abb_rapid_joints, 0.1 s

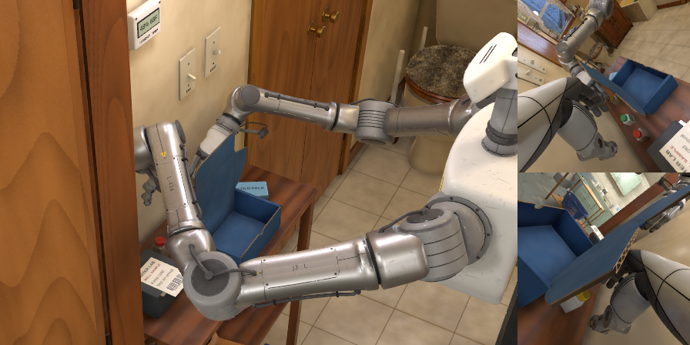R joints 49 27 -29 70 89 -69 -77, 746 -87 94, 26 29 -92, -14 95 26, 58, tips 13 14 134, 25 88 136, 6 89 135, -11 89 131. L joints 61 44 -38 88 94 -78 -57, 716 148 242, 23 -4 -97, 17 99 0, 54, tips 13 -16 134, 25 -86 135, 6 -86 135, -11 -87 131. Torso joints 784. Base. Camera -70 1306 1426, 33 -71 -62, -88 -46 5
T_ROB_R: MoveAbsJ [48.7,26.7,-28.6,70.1,88.9,-68.7,-76.9], vmax, fine, tool0;
T_ROB_R: g_MoveTo 58.4;
T_ROB_R: Set_thumb [12.6,13.8,133.9];
T_ROB_R: Set_index [24.7,88.2,135.7];
T_ROB_R: Set_middle [6.4,88.6,135.4];
T_ROB_R: Set_ring [-11.3,88.9,131.4];
T_ROB_L: MoveAbsJ [60.7,43.9,-38.4,88.0,94.0,-77.9,-57.0], vmax, fine, tool0;
T_ROB_L: g_MoveTo 54.2;
T_ROB_L: Set_thumb [12.9,-15.8,133.6];
T_ROB_L: Set_index [24.8,-86.2,135.3];
T_ROB_L: Set_middle [6.4,-86.2,135.3];
T_ROB_L: Set_ring [-11.2,-87.0,131.3];
Set_torso [784.4];
Set_base [0.0,0.0,0.0];

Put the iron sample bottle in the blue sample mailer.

T_ROB_R: MoveAbsJ [49.4,24.1,-26.0,62.2,93.8,-70.1,-88.1], vmax, fine, tool0;
T_ROB_R: g_MoveTo 58.5;
T_ROB_R: Set_thumb [12.3,13.1,133.8];
T_ROB_R: Set_index [24.7,88.0,135.7];
T_ROB_R: Set_middle [6.4,88.8,135.4];
T_ROB_R: Set_ring [-11.3,88.8,131.3];
T_ROB_L: g_MoveTo 54.0;
T_ROB_L: Set_thumb [13.2,-15.7,133.6];
T_ROB_L: Set_middle [6.4,-85.8,135.8];
T_ROB_L: Set_ring [-11.2,-86.8,131.3];
Set_base [0.1,-0.1,0.0];
